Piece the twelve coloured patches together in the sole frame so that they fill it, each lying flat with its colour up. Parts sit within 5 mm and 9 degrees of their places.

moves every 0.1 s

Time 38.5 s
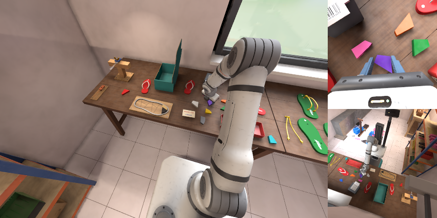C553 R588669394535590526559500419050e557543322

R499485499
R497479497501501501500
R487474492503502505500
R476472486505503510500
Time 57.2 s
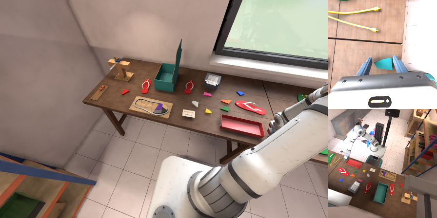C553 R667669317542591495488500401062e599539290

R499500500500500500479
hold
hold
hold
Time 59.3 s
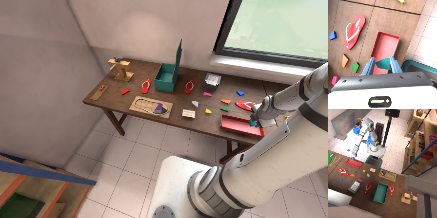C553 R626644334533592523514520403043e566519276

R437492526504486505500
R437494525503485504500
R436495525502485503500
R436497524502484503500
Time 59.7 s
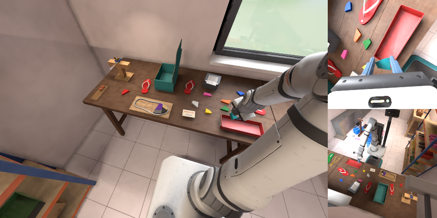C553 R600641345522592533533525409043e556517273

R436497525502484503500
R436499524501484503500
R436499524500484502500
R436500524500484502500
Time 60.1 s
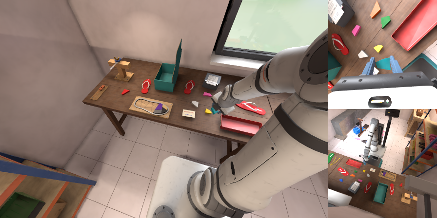C553 R574640355512592538551527419043e550516273

R436501524500485501500
R436502524500485501500
R436503524500486500500
R437505524500487499500
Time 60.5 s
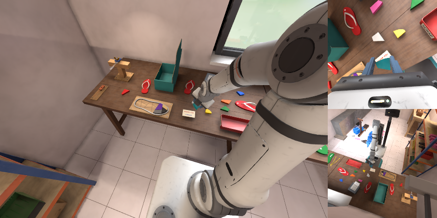C553 R549640365504592539567527431043e545517279

R437506524500488498500
R437507524499489497500
R438508523499489496500
R439510523499490494500
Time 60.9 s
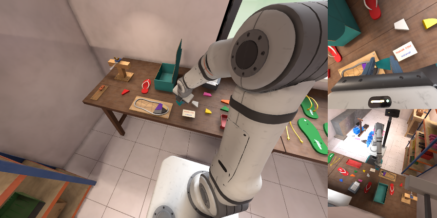C553 R523643374502592539578523442043e536521289

R440512523499492493500
R441515523499493491500
R444518522500494490500
R452520520500496489500
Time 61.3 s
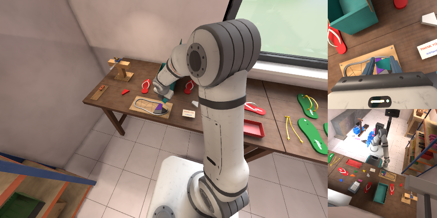C553 R499649384510592538586511451043e521530301

R460521516500497490500
R472521511500498493500
R483520507500499495500
R492515503
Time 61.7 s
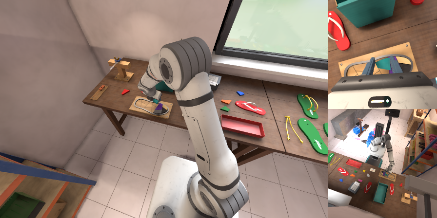C553 R486658389519591537588500453043e509540309

R497509502
R500504500
hold
hold
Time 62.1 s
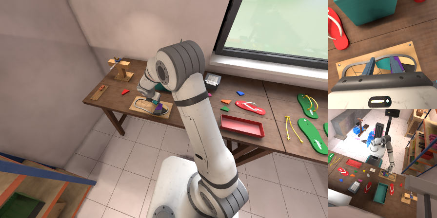C553 R485660389520591537588500453043e508542311

hold
hold
R499503500
R499506500500501500500
R499507500
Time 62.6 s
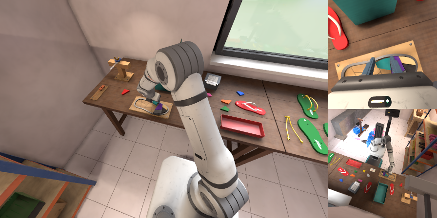C553 R485662389520591537588500452043e507542311

R500506500500501500500
R500505500
R500504500
R500503500
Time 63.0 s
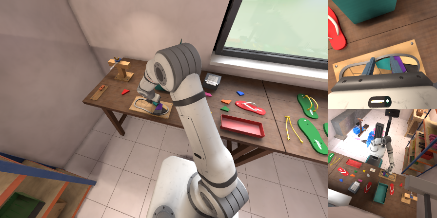C553 R485664389520591537588500452043e507544312

hold
hold
R500500500500500500515
hold
hold
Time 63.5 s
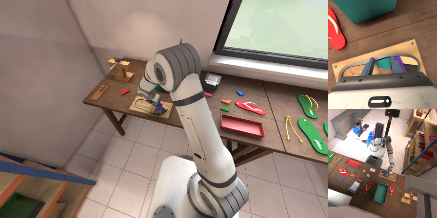C553 R485665389520591537588500452051e506544313

hold
hold
hold
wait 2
R500494500
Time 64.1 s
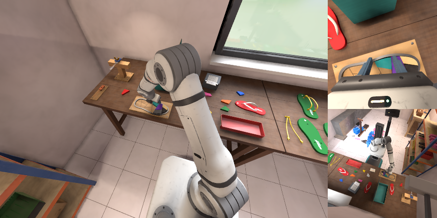C553 R485664389520591537588500452058e506544313

R502488499
R510483497501501504500
R521483493501503508495
R535485490501506513500
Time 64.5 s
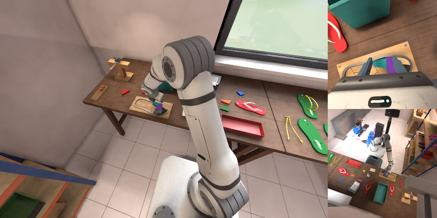C553 R491658387514592538586507449058e512538309

R545489488501508515500
R554492488501510516500
R559494488502512515500
R562495490502514512500
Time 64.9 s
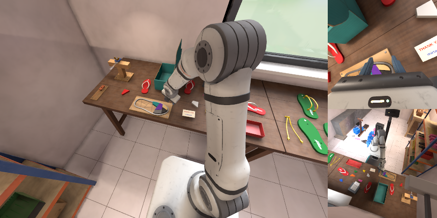C553 R513655382500592539573527438053e528529303

R563496492502515510500
R564497494501516508500
R566498496501516506500
R566499499501517504500
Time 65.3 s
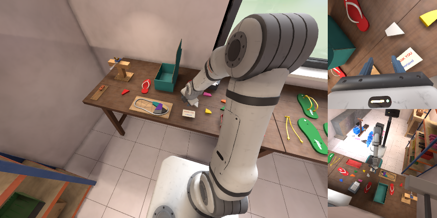C553 R540654380499591542554536424053e541526300

R567499502501518502500
R568500503500518501500
R568501505499518500500
R568502508498518498500
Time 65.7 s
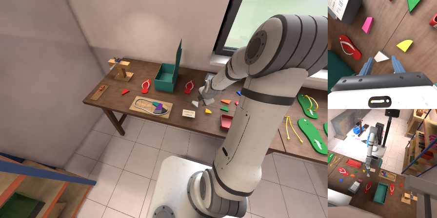C553 R568654381508591541532536412053e552527301

R568502510497518497500
R568503511495517495500
R568504512493517493500
R566505514490517490500
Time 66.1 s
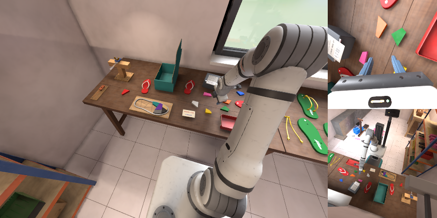C553 R596655386523593529512527405053e561532307

R564505515488517489500
R557505515486515489500
R549506513486512489500
R537506511488509490500
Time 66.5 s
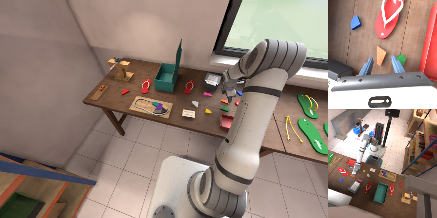C553 R619658390539592505495508400053e569543319

R526506508490507492500
R514505505494504495500
R507505503497502497500
hold
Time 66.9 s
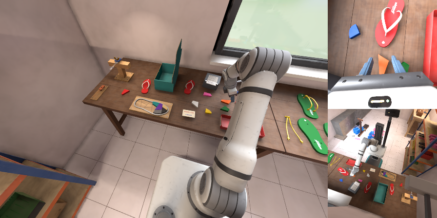C553 R624660392544589496490500401053e572551325

R501501501
hold
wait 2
R499507499
R499514498500501500497
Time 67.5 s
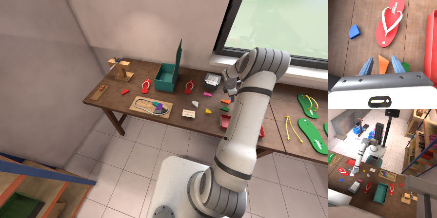C553 R624661392545589496490501400053e572552326

R499518498
R499516498500501500500
R499512499500501500496
R500507500
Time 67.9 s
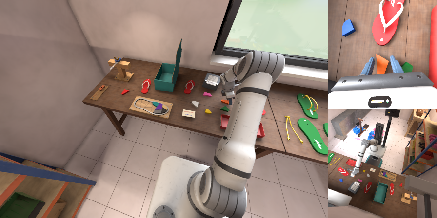C553 R624668392545589495488500401046e572555328

R500503500
hold
hold
R500500500500500500482
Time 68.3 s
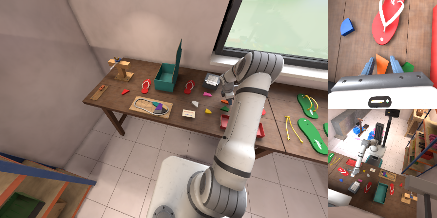C553 R624669392545589495488500401046e573556329

hold
hold
hold
hold
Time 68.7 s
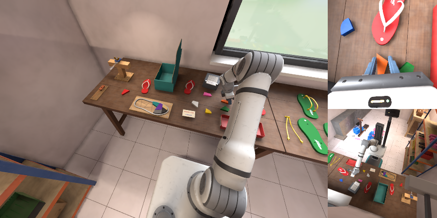C553 R624669392545589495488500401033e573556329

hold
hold
hold
R500496500
R500492500
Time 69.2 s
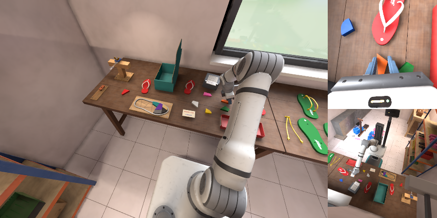C553 R624668392545589495488500401031e573556328

R497485500501499501500
R492481500503497502500
R480481500507492505500
R466484500512488508500
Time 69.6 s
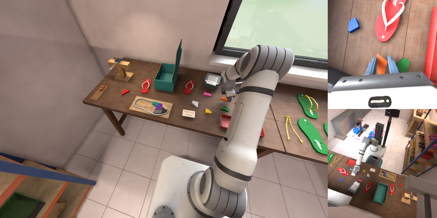C553 R618661392540591505496507400031e570549324

R452486499514484509500
R443489498514481510500
R438492498512479509500
R437493497510479508500
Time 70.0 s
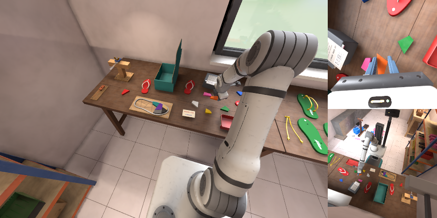C553 R595657391524592531521527406031e563537313

R436495496507479506500
R436496495504479504500
R435497494502478502500
R434498494501478500500
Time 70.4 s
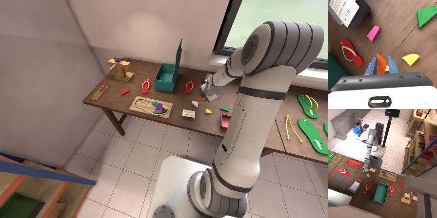C553 R568655389509591541546533418031e554531307

R435498494500479499500
R435500493500479498500
R435500493499479497500
R435500493499479496500
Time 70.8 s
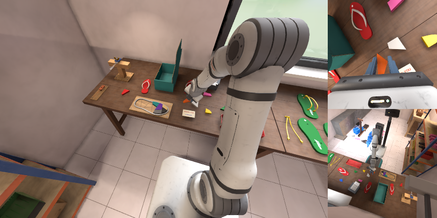C553 R542655387500591542570530435031e544529304

R436501493499479495500
R437502493499479494500
R437502493500480492500
R437503493500480491500
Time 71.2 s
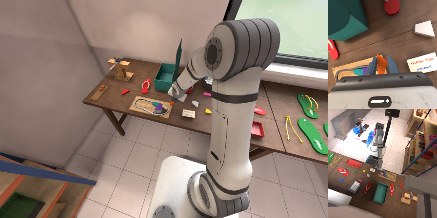C553 R515655384497591541588522459031e533529303

R438504492501480490500
R441505493501481490500
R446505494502484490500
R454506495502486490500
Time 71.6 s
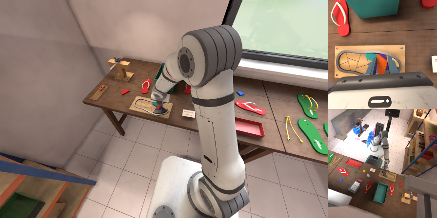C553 R492657382500591542598508483031e520532304

R464506497502489492500
R474506498502493494500
R484505499502496497500
R492504499501497499500
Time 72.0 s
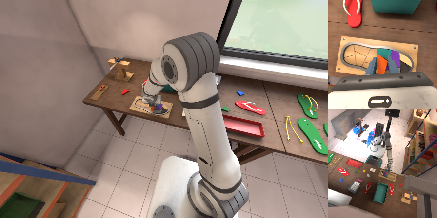C553 R482660381503589545600500493031e512535304

R498503500
R500501500
R500500500
hold
hold
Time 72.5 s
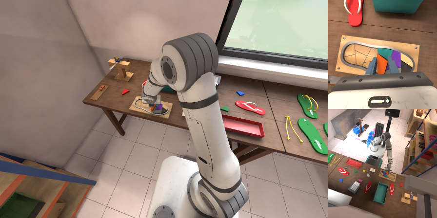C553 R481660381503589545600500493031e511535305

R500503500
R500506499500499500500
R500507500
R501506500500499500500
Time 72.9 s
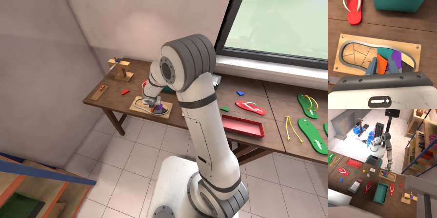C553 R481663381502589545600500494031e510536306

R501505500500499500500
R502504500
R501502500
R501501500
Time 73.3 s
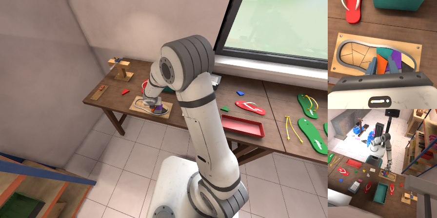C553 R482664381502589545600500495031e510537307

hold
R500500500500499500513
hold
R500500500
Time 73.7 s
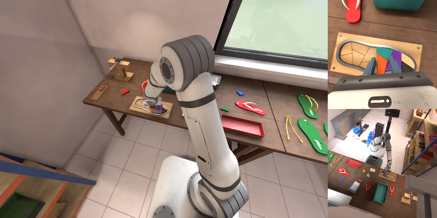C553 R482664381502589545600500496043e510537307

hold
hold
hold
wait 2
R500494500
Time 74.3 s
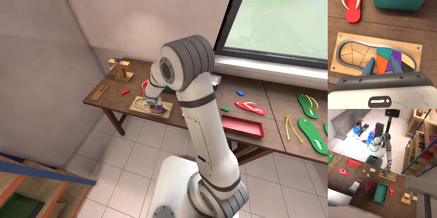C553 R482664381502589545600500496044e510537307

R499488500
R492483503499496502500
R484482508497491504533
R476484514497486505500
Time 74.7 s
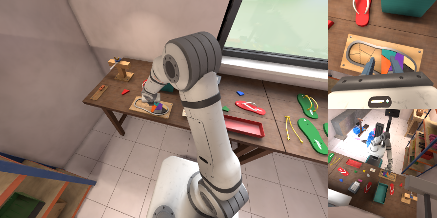C553 R478657383495590542600504504050e512535305

R470488517498482506500
R465492520500479504500
R458493526502476501500
R453495530504474497500
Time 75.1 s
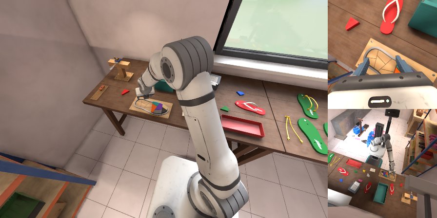C553 R462654393479590539594507534077e511538309

R451497531506473494500
R451499531507474493500
R451500531507474492500
R451503532506474493500
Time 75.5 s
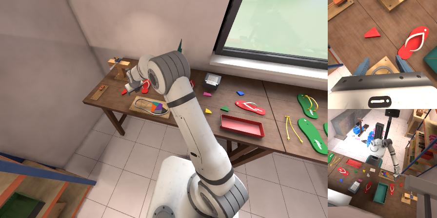C553 R442653406474589538574493567077e502550316

R451505531503474495500
R453507528500475498500
R458508524497477501500
R466510519496480504500
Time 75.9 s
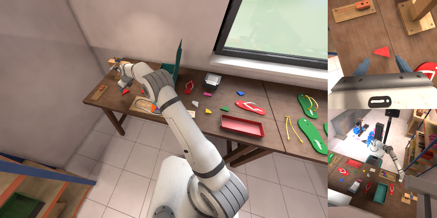C553 R423656417465590526547493588077e493571327

R476510513495485506500
R484509508496490506500
R491506504498495504500
R496505502499498502500
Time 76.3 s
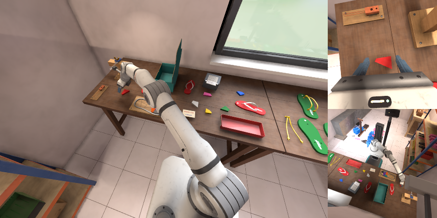C553 R417660420457588517536500593077e492588333

hold
hold
hold
hold
hold
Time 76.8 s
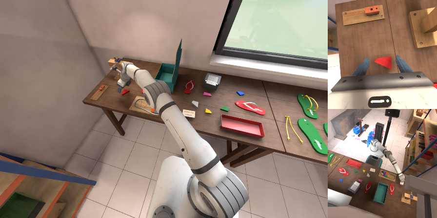C553 R417660420456588517536500593077e492589334

R500507500
R501514500500501500496
R501519500
R500516500500501500493
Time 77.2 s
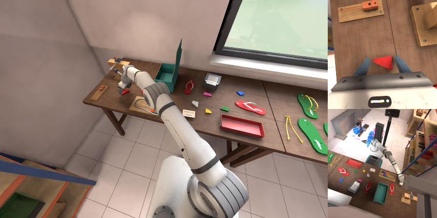C553 R418666420456588517536500593070e491591334

R500512500
R500507500
hold
R500500500
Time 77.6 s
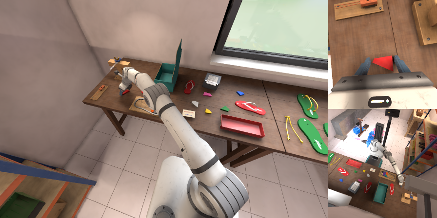C553 R417669420456588517537500593070e491593334

R500500500500500500477
hold
hold
hold
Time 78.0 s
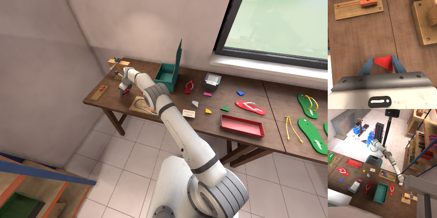C553 R417669420456588517537500593054e491593334

hold
hold
hold
hold
R499497499
